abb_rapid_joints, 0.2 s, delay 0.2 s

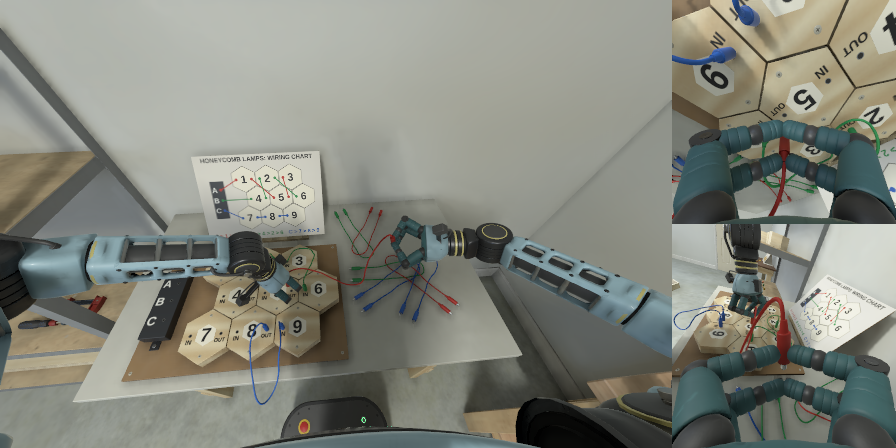R joints 22 72 -45 106 151 -42 -25, 457 -166 223, 27 93 -26, 93 -19 30, 5, tips 19 -10 108, 19 10 108, -19 5 107, -19 -5 107. L joints 87 43 -114 114 -112 56 123, 429 110 98, 17 -16 -97, 71 71 1, 0, tips 19 4 109, 19 -6 110, -19 -8 108, -19 9 108. Torso joints 773. Base. Head -5 48. Camera 132 -8 671, 67 -6 -74, -9 -100 0
T_ROB_R: MoveAbsJ [22.3,71.6,-45.1,105.9,151.0,-42.4,-24.5], vmax, fine, tool0;
T_ROB_R: g_MoveTo 4.8;
T_ROB_R: Set_thumb [18.6,-10.5,107.9];
T_ROB_R: Set_index [18.6,10.5,107.7];
T_ROB_R: Set_middle [-18.6,5.2,107.1];
T_ROB_R: Set_ring [-18.6,-5.2,107.1];
T_ROB_L: MoveAbsJ [86.9,43.0,-114.3,114.0,-112.2,55.9,123.4], vmax, fine, tool0;
T_ROB_L: g_MoveTo 0.0;
T_ROB_L: Set_thumb [18.6,4.4,109.4];
T_ROB_L: Set_index [18.6,-6.3,110.0];
T_ROB_L: Set_middle [-18.6,-8.4,108.3];
T_ROB_L: Set_ring [-18.6,8.8,108.2];
Set_torso [772.9];
Set_base [0.0,0.0,0.0];
Set_head [-5.0,48.0];

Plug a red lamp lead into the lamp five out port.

T_ROB_R: MoveAbsJ [15.8,65.2,-40.5,101.7,145.4,-43.6,-25.4], vmax, fine, tool0;
T_ROB_R: g_MoveTo 0.0;
T_ROB_R: Set_thumb [18.6,-3.4,103.4];
T_ROB_R: Set_index [18.6,-1.4,97.8];
T_ROB_R: Set_middle [-18.6,-4.2,99.4];
T_ROB_R: Set_ring [-18.6,4.1,99.4];
T_ROB_L: MoveAbsJ [86.9,42.9,-114.2,114.0,-112.2,56.0,123.4], vmax, fine, tool0;
T_ROB_L: Set_thumb [18.6,-0.9,105.7];
T_ROB_L: Set_index [18.6,2.3,103.3];
T_ROB_L: Set_middle [-18.6,-2.2,104.3];
T_ROB_L: Set_ring [-18.6,2.8,104.2];
